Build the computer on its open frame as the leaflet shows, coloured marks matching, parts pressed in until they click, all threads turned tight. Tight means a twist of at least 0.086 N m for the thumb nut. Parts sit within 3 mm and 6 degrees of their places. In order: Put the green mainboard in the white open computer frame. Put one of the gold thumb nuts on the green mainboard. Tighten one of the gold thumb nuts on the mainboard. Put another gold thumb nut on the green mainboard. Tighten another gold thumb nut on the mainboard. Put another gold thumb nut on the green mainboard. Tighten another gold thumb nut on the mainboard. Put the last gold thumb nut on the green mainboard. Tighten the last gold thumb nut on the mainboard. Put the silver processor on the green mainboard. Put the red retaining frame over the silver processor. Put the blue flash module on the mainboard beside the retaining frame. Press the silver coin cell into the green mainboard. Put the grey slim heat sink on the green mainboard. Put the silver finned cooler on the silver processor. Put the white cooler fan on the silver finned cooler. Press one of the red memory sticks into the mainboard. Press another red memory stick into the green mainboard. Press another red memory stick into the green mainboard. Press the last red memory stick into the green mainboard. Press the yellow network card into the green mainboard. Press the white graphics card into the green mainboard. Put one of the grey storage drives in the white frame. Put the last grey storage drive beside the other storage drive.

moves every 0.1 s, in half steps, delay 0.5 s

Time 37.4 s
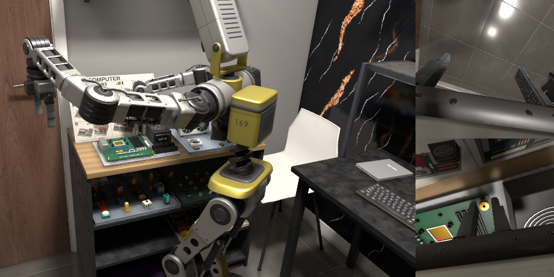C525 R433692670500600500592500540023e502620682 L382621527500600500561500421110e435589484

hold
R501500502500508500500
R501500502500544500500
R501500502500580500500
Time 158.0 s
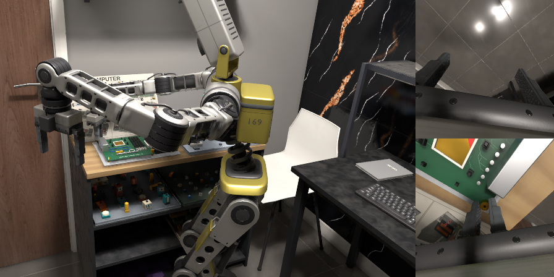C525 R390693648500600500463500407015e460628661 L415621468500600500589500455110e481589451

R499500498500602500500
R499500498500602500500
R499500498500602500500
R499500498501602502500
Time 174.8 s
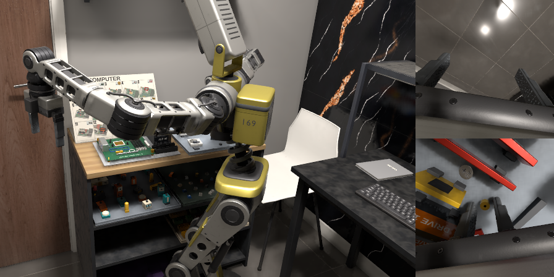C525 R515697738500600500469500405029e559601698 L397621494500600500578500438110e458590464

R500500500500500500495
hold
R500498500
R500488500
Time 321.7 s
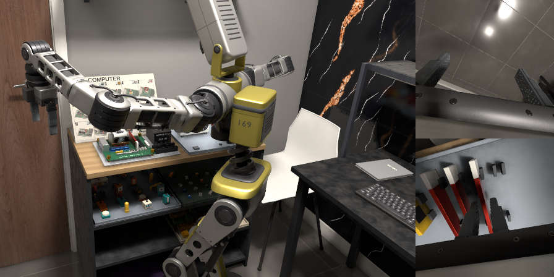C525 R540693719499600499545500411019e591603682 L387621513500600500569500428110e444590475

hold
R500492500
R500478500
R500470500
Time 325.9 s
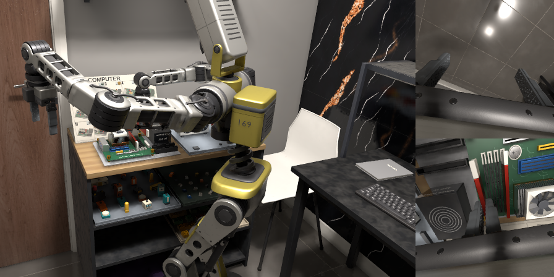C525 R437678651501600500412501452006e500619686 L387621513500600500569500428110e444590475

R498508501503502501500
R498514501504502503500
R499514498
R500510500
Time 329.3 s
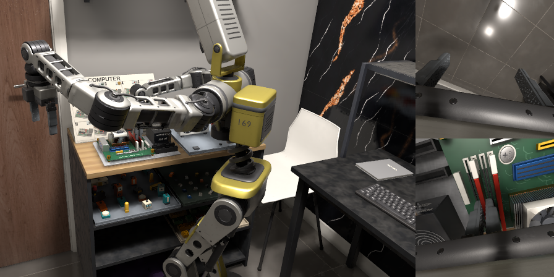C525 R434689649499600501410500455006e497624683 L387621513500600500569500428110e444590475

R519448515500490500500
R540448529499484498500
R558458542500476500500
R575468554500468500500
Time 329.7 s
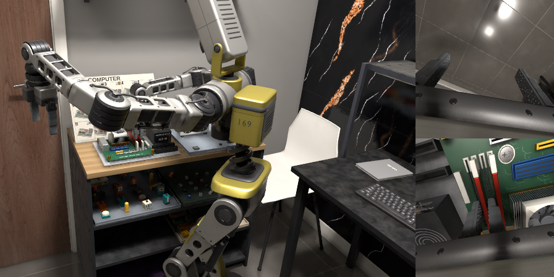C525 R434688650499600501410500456013e497623683 L387621513500600500569500428110e444590475

R583474561501464497500e587476543
R585476562501462497500e593472538
R585478560499462498500
R585478562499462498500
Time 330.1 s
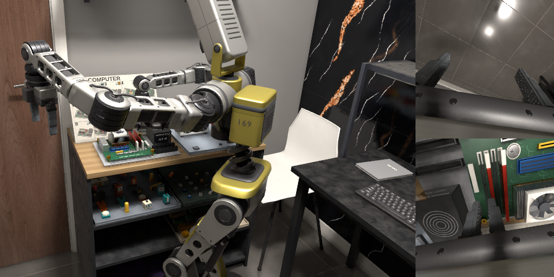C525 R439679653499600501414500449013e502619688 L387621513500600500569500428110e444590475

R584480563500462500500
R584486563500464500500
R585494562499464498503
R585498562501462497500
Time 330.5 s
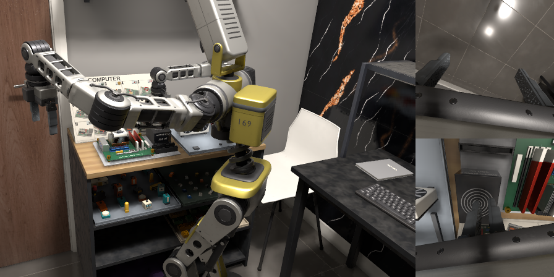C525 R456672666499600501430500428013e521614697 L387621513500600500569500428110e444590475

R583500561502462499504
R583500561500462500500
R585500562499462498500
R585500562501462497500
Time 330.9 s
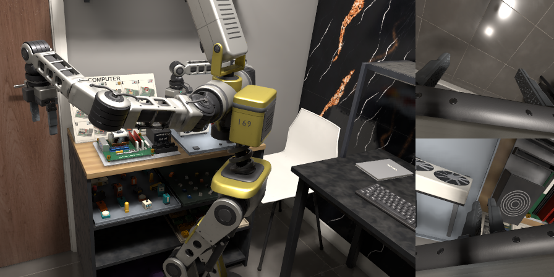C525 R475668680499600500453500412013e544610701 L387621513500600500569500428110e444590475

R584504563502462499500
R584510563500462500503e561490466
R585522560500464500500e553494466
R582534559500464500500
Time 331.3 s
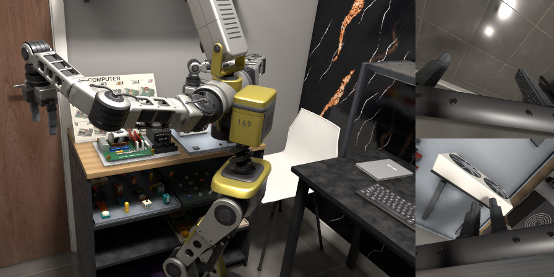C525 R493668694499600500481500402017e566607697 L387621513500600500569500428110e444590475

R578542557502464499500
R573546555502466499500
R562544547502472499500
R547534535500478500500
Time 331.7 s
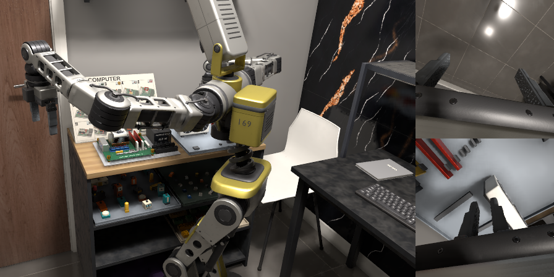C525 R510668706499600500506500400020e582603690 L387621513500600500569500428110e444590475

R531520520500486500500
R513508509
hold
hold
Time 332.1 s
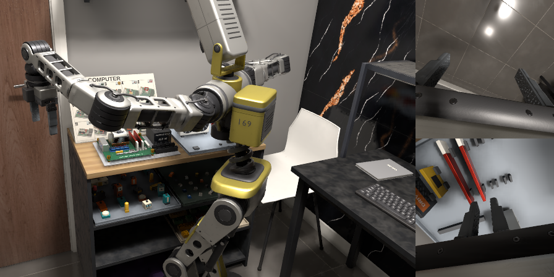C525 R529677720499600500535500406020e589602685 L387621513500600500569500428110e444590475

hold
hold
R497500499
hold
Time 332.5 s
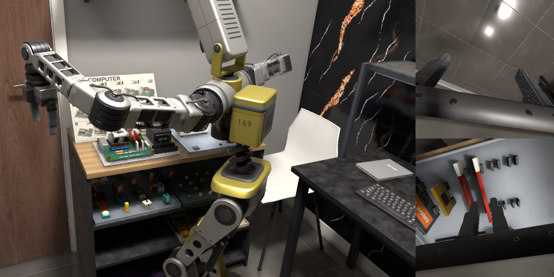C525 R536683726499600500545500411020e589601684 L387621513500600500569500428110e444590475

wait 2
R501518502
R503536501501500497500
R503538501
R500530500
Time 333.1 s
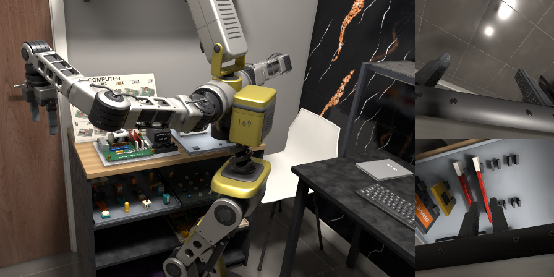C525 R536683726499600500545500411020e589601684 L387621513500600500569500428110e444590475

R500516500
hold
hold
R502500499
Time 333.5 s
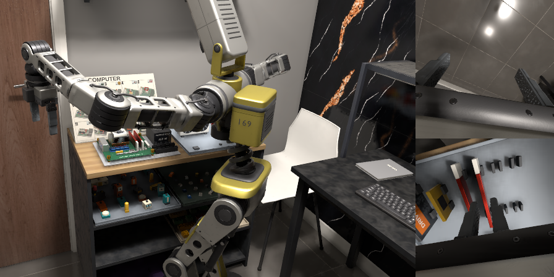C525 R536688726500600500545500411020e588601685 L387621513500600500569500428110e444590475

hold
hold
R503502501
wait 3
R500500500500500500497
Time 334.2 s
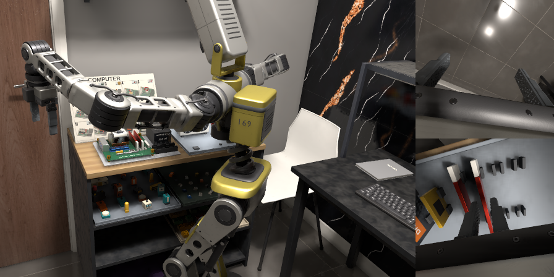C525 R537691726500600500545500411020e587602686 L387621513500600500569500428110e444590475

hold
R500500500500500500497
hold
R500500500500500500497
hold
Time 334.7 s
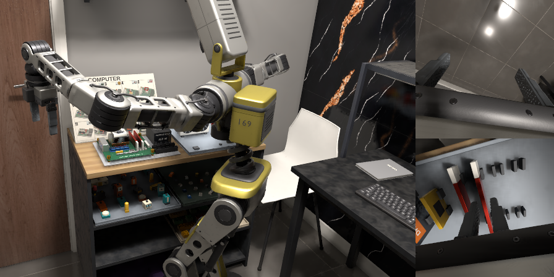C525 R537691726500600500545500411020e587602686 L387621513500600500569500428110e444590475

R500500500500500500497
hold
R500500500500500500497
hold
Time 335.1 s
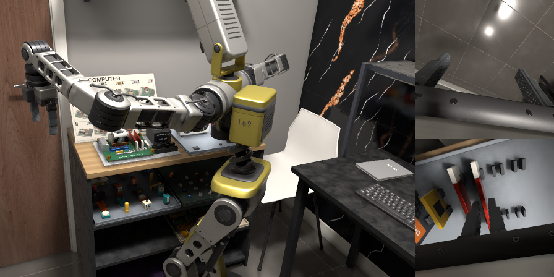C525 R537691726500600500545500411014e587602686 L387621513500600500569500428110e444590475

R500492500
R500478500500500500507
R500470500e512504492
R500470500
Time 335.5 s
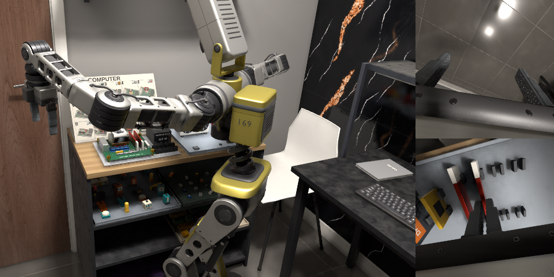C525 R537691726500600500545500411007e587602686 L387621513500600500569500428110e444590475

R500480500
hold
R500498500
hold
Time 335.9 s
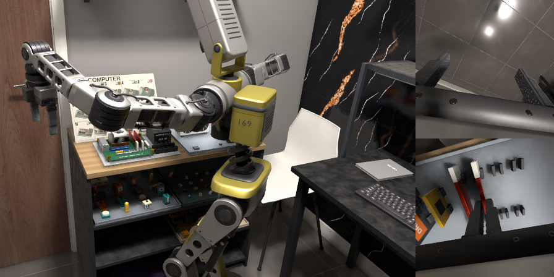C525 R537690726500600500545500411006e587601685 L387621513500600500569500428110e444590475

hold
hold
hold
R498500501
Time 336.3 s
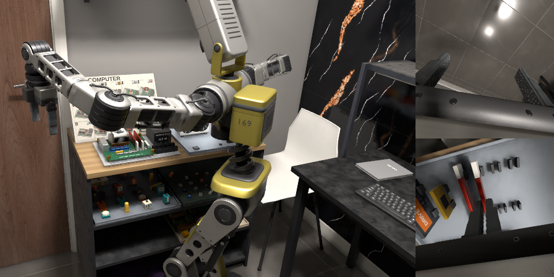C525 R537684726500600500545500411006e589602684 L387621513500600500569500428110e444589475

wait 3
R488478490500504500500
R475454481500510500500
R457440468500518500500
R442436458500524500500
R433436451500528500500
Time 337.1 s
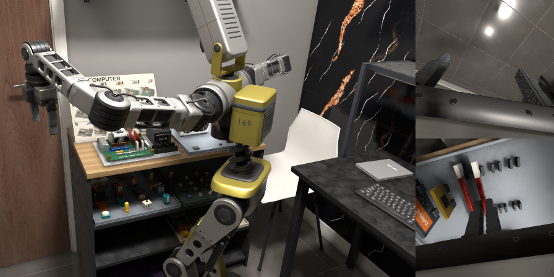C525 R537684726500600500545500411006e589602684 L387621513500600500569500428110e444589475

R429440449498530501500
R425450446498532501500
R422460443500534500500
R418476441500536500500
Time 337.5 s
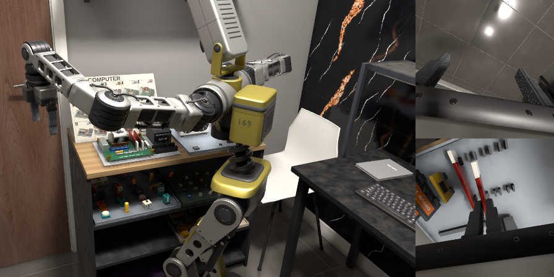C525 R530674720500600501536500407006e589601684 L387621513500600500569500428110e444589475

R415490438498536501500
R415498438498536501500
R415500438500538500500
R415500438500538500500
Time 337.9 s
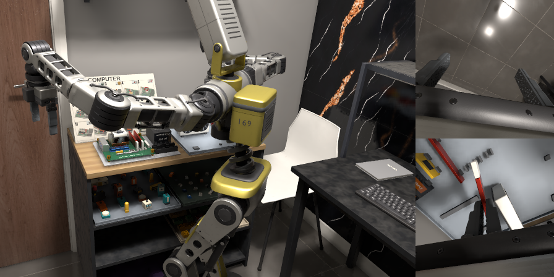C525 R514662709500600500513500401006e584602688 L387621513500600500569500428110e444589475

R414500436500538500500
R416506437500538500500e403512516
R415510438499536503500e403510507
R415514438499536503500e401514499
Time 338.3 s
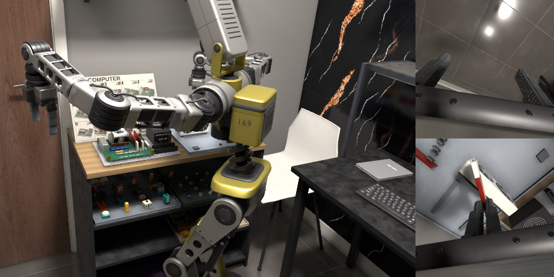C525 R495659695500600500485500401006e569605696 L387621513500600500569500428110e444589475

R416518437500538500500e400512493
R416522437500538500500
R415520438501536502500
R417520439501536502500
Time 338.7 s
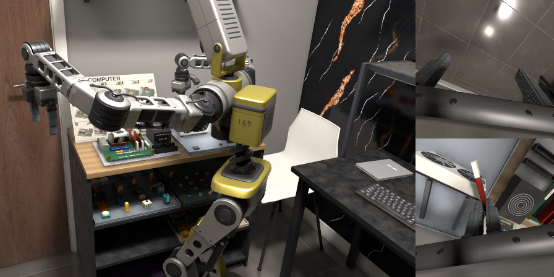C525 R476660681501600500458501409006e548609701 L387621513500600500569500428110e444590475

R417522439499536503500
R418524441498534501500
R425526446500532500500
R442536458501526502500
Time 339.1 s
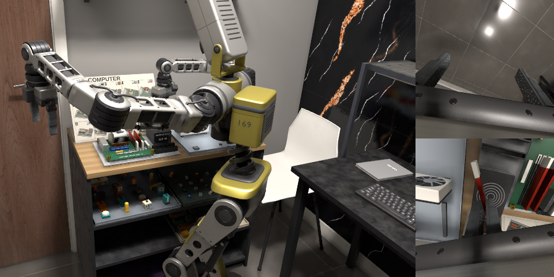C525 R458664667501600500434501425006e525612699 L387621513500600500569500428110e444590475

R460548471501518502500
R478552487
R490546494498504501500
R499526498
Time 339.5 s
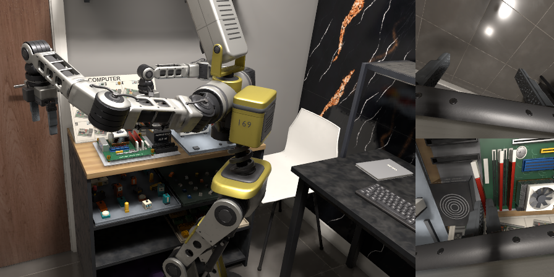C525 R440669653501600500417501445006e504616690 L387621513500600500569500428110e444590475

R500508500
hold
hold
R500508500501500502500e500496500
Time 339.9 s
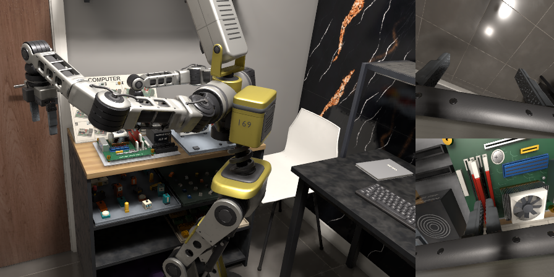C525 R432679648501600500411501454006e495621682 L387621513500600500569500428110e444590475

R500516500
R500516500501500502500
R500512500
R500508500
R500508500
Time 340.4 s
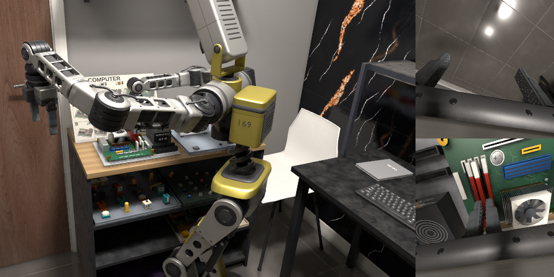C525 R432682648500600500411500455006e495622682 L387621513500600500569500428110e444590475

hold
R500502500
hold
hold
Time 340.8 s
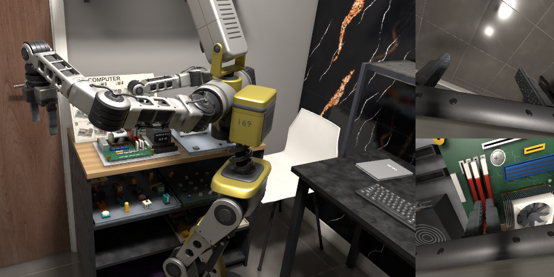C525 R432685648499600500411499455006e495623682 L387621513500600500569500428110e444590475

hold
R500500500500500500510
R500500500500500500507
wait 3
R498494501
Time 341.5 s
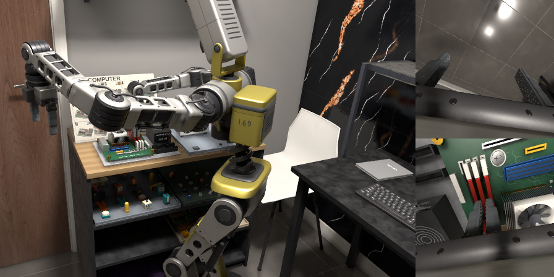C525 R432686648499600500411499455006e495623682 L387621513500600500569500428110e444590475

R499488503502500499500
R499488503
R500492500
hold
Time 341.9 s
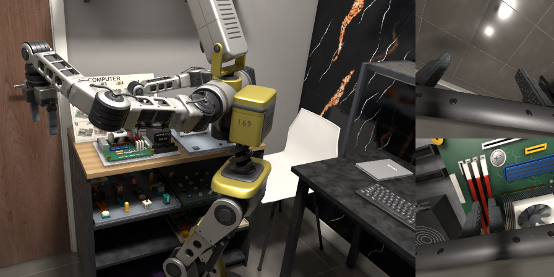C525 R432686648499600500411499455013e495623682 L387621513500600500569500428110e444590475

hold
R500500500499500498497
hold
R499500498500500500497
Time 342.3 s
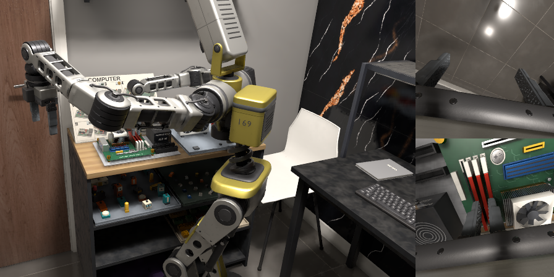C525 R432684648500600501411500455013e495623682 L387621513500600500569500428110e444590475

hold
R500500500500500500497
hold
R500502500
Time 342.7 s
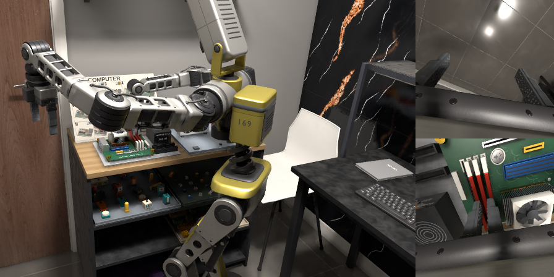C525 R432683648500600501411501455010e495622681 L387621513500600500569500428110e444590475

R500506500
R500510500
R500512500
R500510500
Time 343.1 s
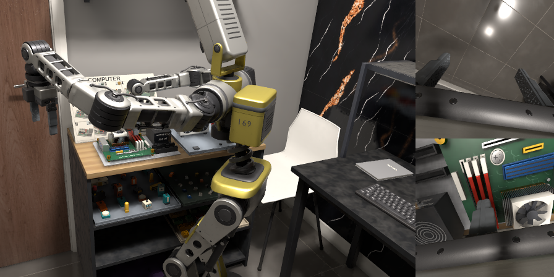C525 R432683648500600501411501455000e495622681 L387621513500600500569500428110e444590475

hold
hold
R499508503
R501514502
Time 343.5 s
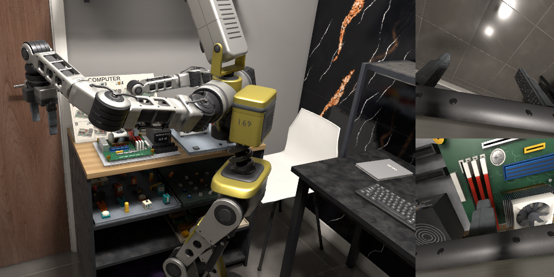C525 R432685648500600501411501455000e495623681 L387621513500600500569500428110e444590475

R501518502
R502522504500500500500
R502526504
R502526504
R502528504
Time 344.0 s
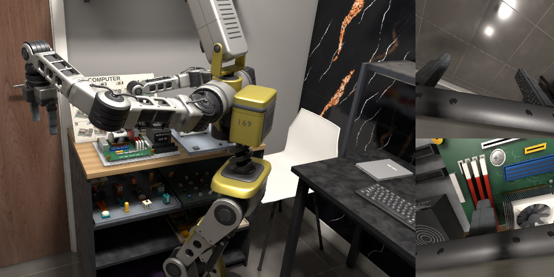C525 R431685648500600501411500455000e495623681 L387621513500600500569500428110e444590475

R502526504
R501520502
R501514502
R501508502
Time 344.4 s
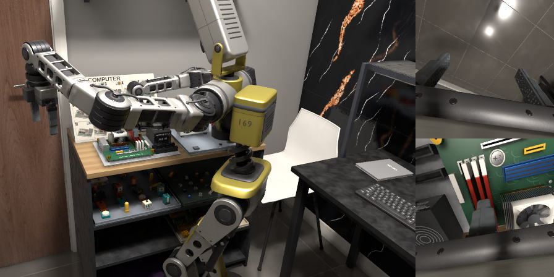C525 R431686648499600500411500455000e495624681 L388621513500600500569500428110e444590475

R499502503
hold
hold
R510480511500496500500
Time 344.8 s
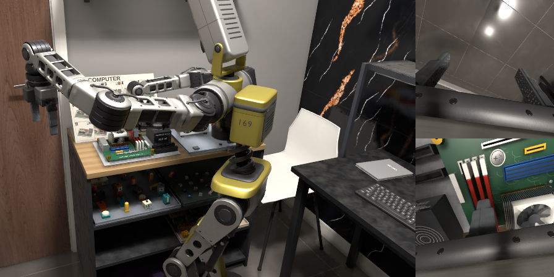C525 R431686648500600500411500455000e495624681 L388621513500600500569500428110e444590475

R523460519500490500500
R542454535501482502500
R560464548500474500500e559474546
R571472560500468500500e575470550
